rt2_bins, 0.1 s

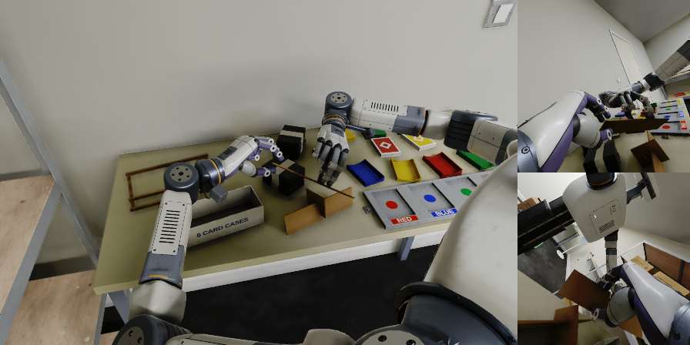R 458 -140 132, -17 69 -70, -66 44 60, 39, tips 15 19 124, 24 72 125, 6 75 125, -10 42 56, -22 41 51. L 540 -51 181, -23 -77 -60, -18 64 -75, 17, tips 15 -31 124, 24 -63 125, 7 -63 125, -10 -40 66, -21 -39 59. Base. Camera 69 378 671, 60 -49 -63, -65 -76 -3

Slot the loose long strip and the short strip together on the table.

0 128 128 128 128 128 128 190 128 128 128 128 128 128 128 128 128 128 128 128 128 128 128 128 128 128 128 128 128 232 128 126 128 128 130 128 128 130 128 128 128 128 128 128 128 128 128 128
